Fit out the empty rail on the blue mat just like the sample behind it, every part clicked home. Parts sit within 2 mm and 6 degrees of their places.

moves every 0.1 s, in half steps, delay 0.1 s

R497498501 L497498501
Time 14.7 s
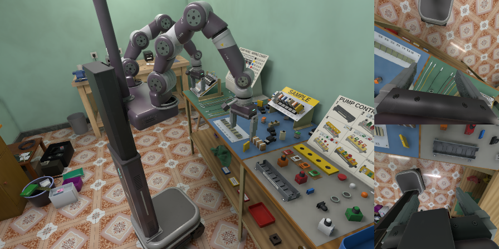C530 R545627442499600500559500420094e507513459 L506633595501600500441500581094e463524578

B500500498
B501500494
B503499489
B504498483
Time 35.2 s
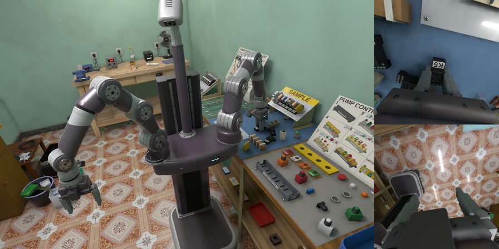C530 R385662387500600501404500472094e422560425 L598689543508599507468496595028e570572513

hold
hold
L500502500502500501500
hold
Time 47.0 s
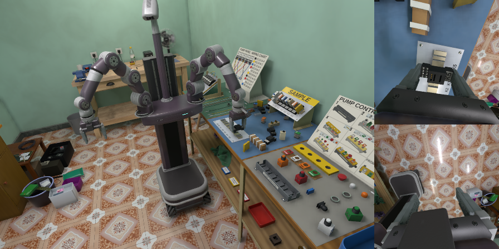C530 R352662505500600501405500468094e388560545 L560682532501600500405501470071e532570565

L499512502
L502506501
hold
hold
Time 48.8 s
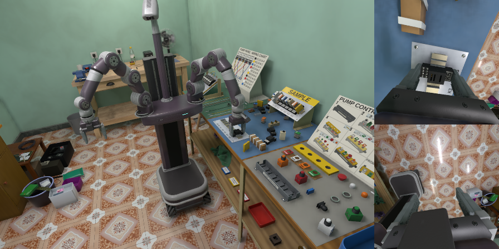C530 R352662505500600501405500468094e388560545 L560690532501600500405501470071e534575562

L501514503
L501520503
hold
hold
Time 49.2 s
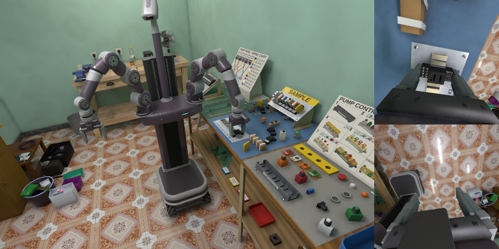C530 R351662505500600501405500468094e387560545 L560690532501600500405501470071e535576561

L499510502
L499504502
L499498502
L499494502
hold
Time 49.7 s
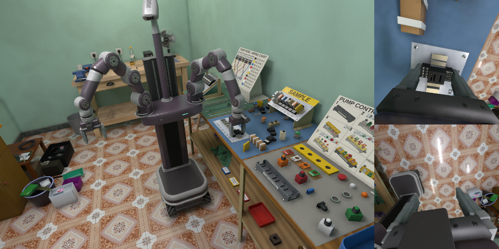C530 R352662505500600501405500468094e388560545 L560690532501600500405501470071e534575562

hold
L499494502500500500511
hold
hold
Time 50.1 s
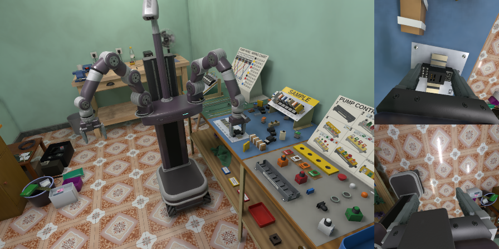C530 R352662505500600501405500468094e388560545 L560689532501600499405501470082e534575562

hold
L501498503
L501482503
L503464504
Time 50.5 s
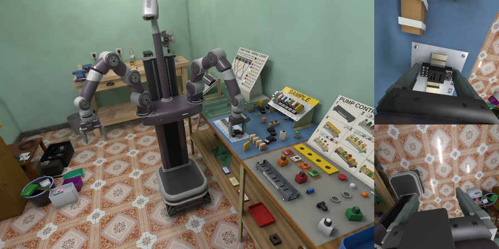C530 R352662505500600501405500468094e388560545 L560689532501600500405501470082e534575562

L509446505
L520436508
L548432516500498500500
L574436523501498498504
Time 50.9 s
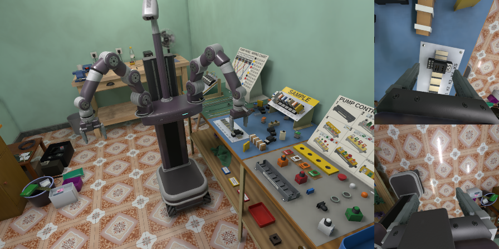C530 R352662505500600501405500468094e388560545 L563677533501600499405501470082e531569567

L592450527499498497500
L604466529499498497500
L610484532500498496500
L610500535
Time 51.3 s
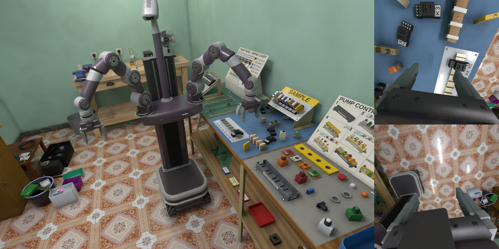C530 R352662505500600501405500468094e388560545 L583667538502600499405502468086e537568572

L612510536500498496500
L610518535
L606526535
L600532534497500496500
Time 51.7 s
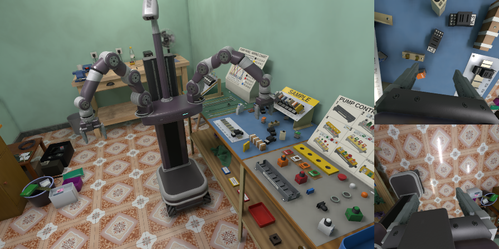C530 R352662505500600501405500468094e387560545 L606669545504600499405503468086e550576574

L581536526
L561536521500498496500
L538530513
L519524507
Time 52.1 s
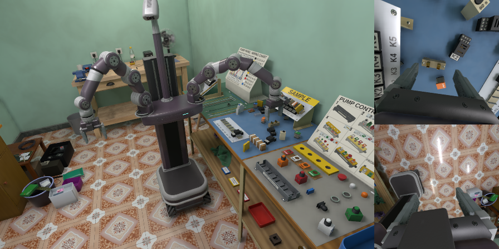C530 R352662505500600501405500468094e388560545 L623677550505600498406504467086e563590575

L507516504
L501508503
hold
hold
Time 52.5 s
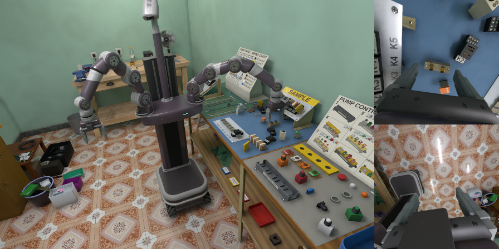C530 R352662505500600501405500468094e388560545 L624680551506600498406505467086e564591575

hold
hold
L499514502499502502500
L498530504499502506500
L497538505501500507500
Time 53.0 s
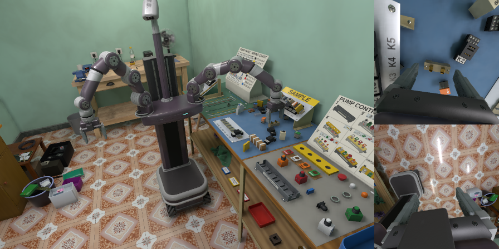C530 R352662505500600501405500468094e388560545 L624682551505600498405504468086e564592575

L498536504502500505500
L497528501
L497518501
L497510501
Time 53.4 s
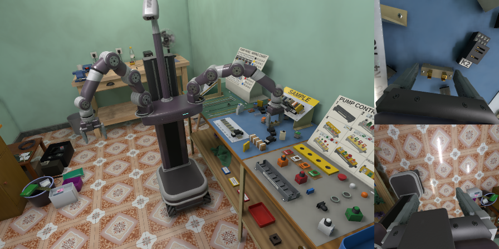C530 R352662505500600501405500468094e388560545 L624689551501600499405501468086e567598574

L499506502
hold
hold
L499498502500500500460
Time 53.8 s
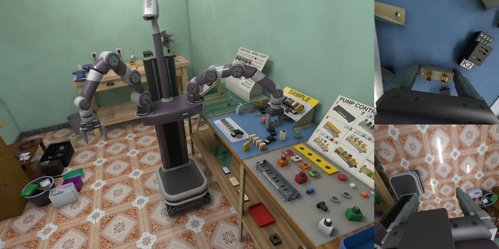C530 R352662505500600501405500468094e388560545 L624691551501600499405501468086e568599574

L499498502500500500460
L499498502500500500460
L499498502500500500490
L499498502500500500490
L497498501500500500490
hold
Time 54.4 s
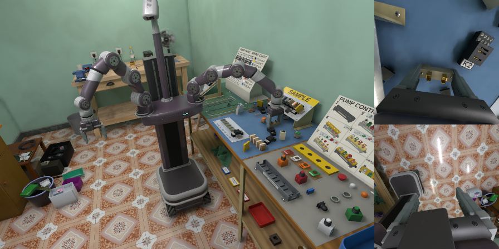C530 R352662505500600501405500468094e388560545 L624691551501600499405501468071e568599574

hold
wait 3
L495482502
L487466503
L465450502
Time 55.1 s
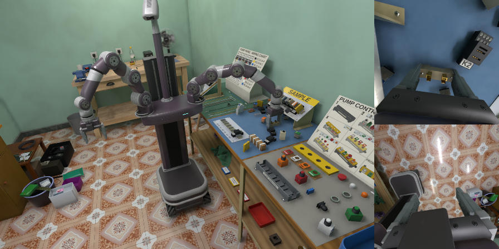C530 R352662505500600501405500468094e388560545 L623689551501600499405501468071e566596574

L438446502
L413448502
L397452507
L390460513
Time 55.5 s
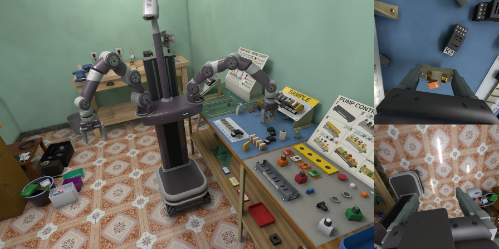C530 R352662505500600501405500468094e388560545 L612680551502600499405502468071e558584575

L387466518501502503500
L388474525
L388478530
L389486540501502503500
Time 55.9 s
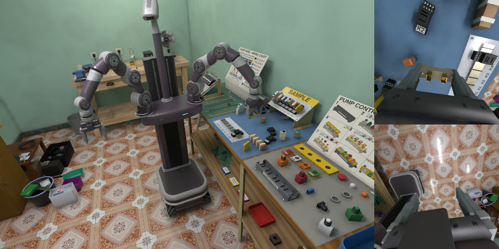C530 R352662505500600501405500468094e388560545 L588673555502600499405502468071e542569579

L391496545
L392508548
L396520545501502503500
L409532536
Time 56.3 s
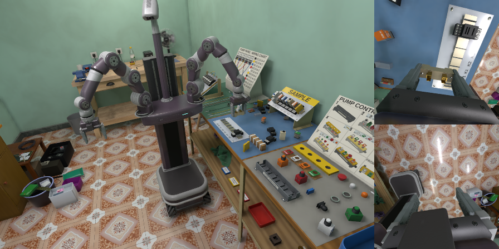C530 R352662505500600501405500468094e388560545 L565672564502600499405502469071e527561586

L425542527
L451544515
L476538508
L491528504
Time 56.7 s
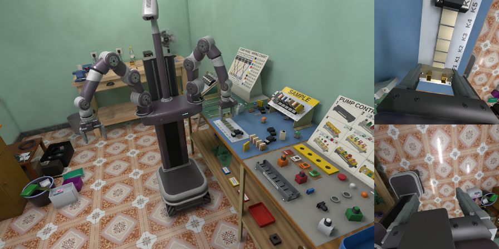C530 R352662505500600501405500468094e388560545 L549681569502600499405501470071e523561587

L496520503
L499512502
L502506501
L502502501
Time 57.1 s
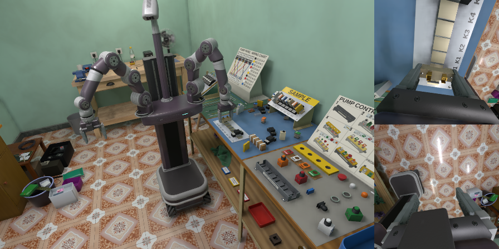C530 R352662505500600501405500468094e388560545 L548686570501600499405501470071e526564584

hold
L500500500
hold
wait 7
L502502501
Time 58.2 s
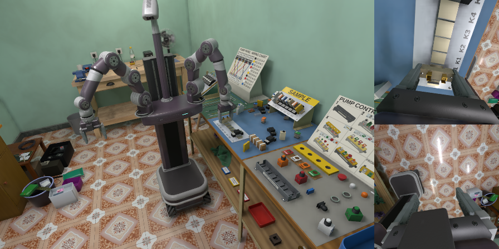C530 R352662505500600501405500468094e388560545 L548686570501600499405501470071e526564584

L502506501
L502510501
L502512501
L499512502
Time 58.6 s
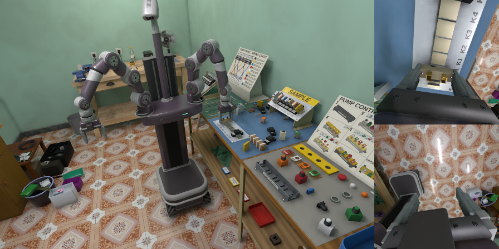C530 R352662505500600501405500468094e388560545 L548688570501600499405501470071e528565583

L499510502
L499510502
L500512500
L500514500
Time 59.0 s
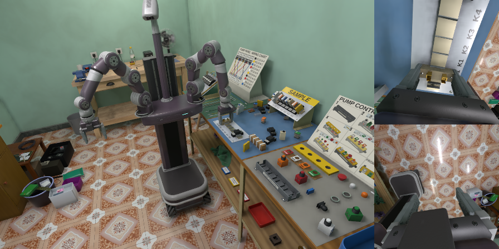C530 R352662505500600501405500468094e388560545 L548690570501600499405501470071e530567582

L499518502
L499516502
hold
hold
L499510502
